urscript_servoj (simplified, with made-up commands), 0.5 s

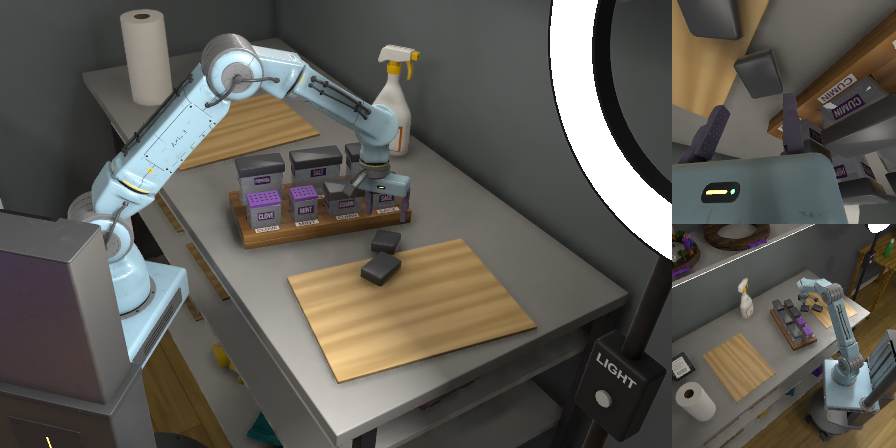R joints 57 37 -2 88 -23 66 -66, 336 -487 92, -10 -3 -99, 13 99 -5, 67. Torso joints 586. Base. Camera -869 -665 936, 79 17 -59, 23 -97 3
servoj([1.0009, 0.6541, -0.0329, 1.5360, -0.4066, 1.1433, -1.1488])
rq_move(19)
set_torso([0.586])
set_base([0.000, 0.000, 0.0000])

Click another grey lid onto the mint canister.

servoj([1.0223, 0.6967, -0.0022, 1.5758, -0.4085, 1.0204, -1.1028])
set_base([0.000, 0.000, 0.0001])
